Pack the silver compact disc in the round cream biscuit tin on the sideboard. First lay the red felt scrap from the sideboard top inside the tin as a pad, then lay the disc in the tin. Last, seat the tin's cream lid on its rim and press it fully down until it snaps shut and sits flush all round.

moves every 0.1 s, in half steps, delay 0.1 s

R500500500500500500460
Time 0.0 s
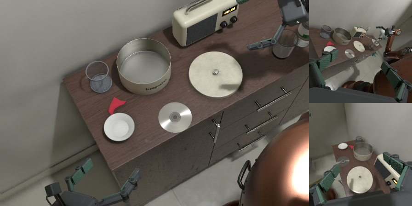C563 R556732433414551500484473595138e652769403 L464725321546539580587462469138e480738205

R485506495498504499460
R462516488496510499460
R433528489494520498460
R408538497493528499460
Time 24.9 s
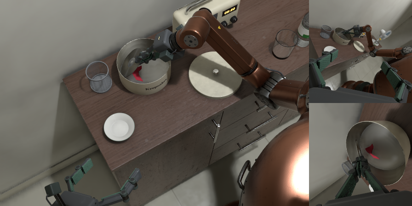C563 R474787439432572513570570486000e588787404 L464725321546539580587462469138e480738205

R499510502501498498508
R500504500
R500500500500500500500
R501500498
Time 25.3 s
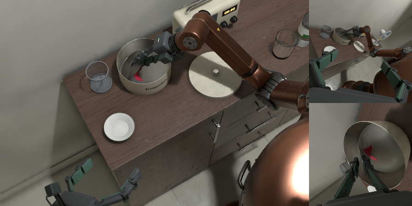C563 R474788439432572513571569487014e589787404 L464725321546539580587462469138e480738205

R504502498498500496500
R510504498498500490506
R518514497497500482500
R522524496495500475510e486488517
R525536495495500472500
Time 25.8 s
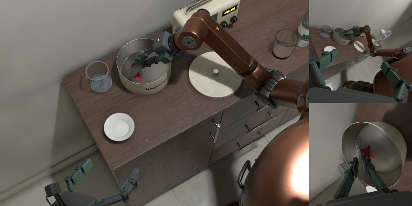C563 R476790439437577512575564486024e588785406 L464725321546539580587462469138e480738205

R524542494494500471503
R520544496494500471500e489476531
R515542497494500471503e493468542
R511538499494500473500e495464546
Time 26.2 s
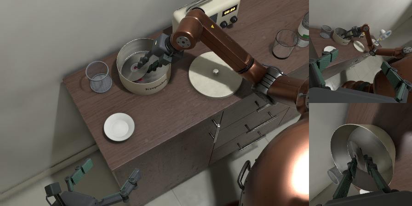C563 R479796438449586510584551484031e586783410 L464725321546539580587462469138e480738205

R510534498494500476500e492464543
R513526498494500473500e488458548
R517514496495500472500e482450551
R515506497497500476500e483458544
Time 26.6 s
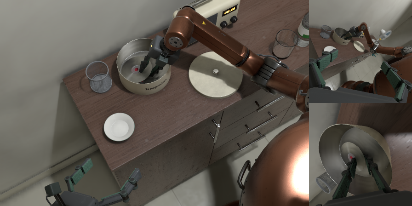C563 R481801438462592507591539483031e584776417 L464725321546539580587462469138e480738205

R511502499497500485503
R506500500
hold
hold
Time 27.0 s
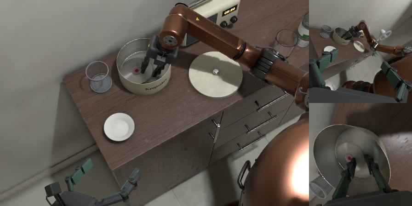C563 R482801437468595506593533482034e583773420 L464725321546539580587462469138e480738205

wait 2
R500470500503498500509e503474524
R499442502507492501500e508444549
R502410501514482502500e513420570
R508396499521472503500
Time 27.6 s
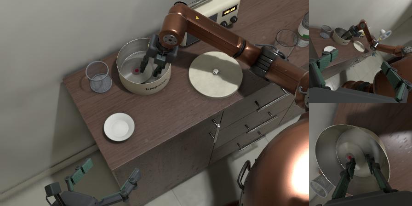C563 R482797438468594507593533485043e583767426 L464725321546539580587462469138e480738205

R527396497529466504500
R545406494531462503500
R568428492534460503500
R582448491534460503500
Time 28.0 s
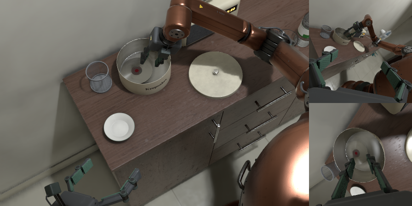C563 R486781437464592515593535506043e590758434 L464725321546539580587462469138e480738205

R591470489534458503500
R596486490533460502500
R597494489533460502500e633480499
R597500489533460502500e637482489
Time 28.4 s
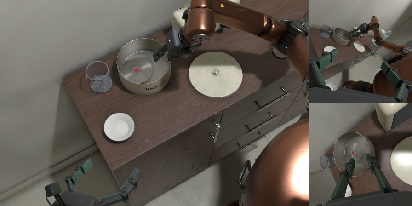C563 R500776436458588523588534532043e608754436 L464725321546539580587462469138e480738205

R596500490534460503500
R596502490534460503500
R596502490534460503500
R599506490534460503500
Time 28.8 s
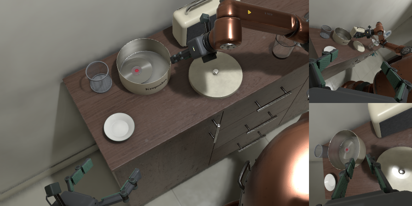C563 R514776435451582529579528555043e630751432 L464725321546539580587462469138e480738205

R600510492534460503500
R603514491534460503500
R604522493534460503500e662476389
R603532494534460503500e657472374
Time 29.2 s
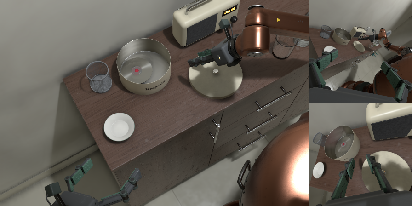C563 R529778433442575532564517575043e655747420 L464725321546539580587462469138e480738205

R595548498533462502500e639470374
R582562500533464502500e617460387
R558570503524474503500
R533570505
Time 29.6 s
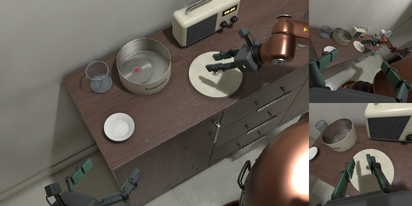C563 R543785433435569532547504588043e674742403 L464725321546539580587462469138e480738205

R513550503
R504530501503498500500
hold
hold
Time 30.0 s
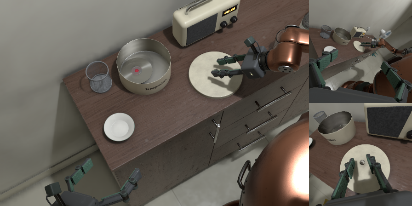C563 R546793434433567532543500590043e676743399 L464725321546539580587462469138e480738205

hold
hold
R496512502
R492524503
R490532505498500499500
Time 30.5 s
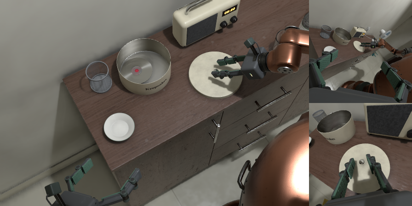C563 R546795434433567532543500590043e676744399 L464725321546539580587462469138e480738205

R490530505
R493522505
R496512502
hold
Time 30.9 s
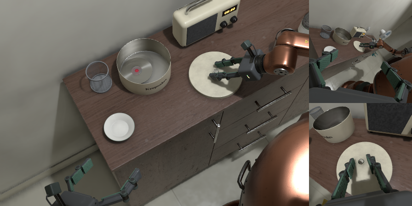C563 R545799434434568532543500590043e674746400 L464725321546539580587462469138e480738205

R498502499500498500460
R500500500500500500460
R500500500500500500460
R501500498500500500464
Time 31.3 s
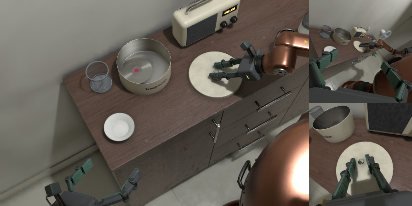C563 R544799434434568531543500590028e674746400 L464725321546539580587462469138e480738205

R500498500
hold
hold
hold
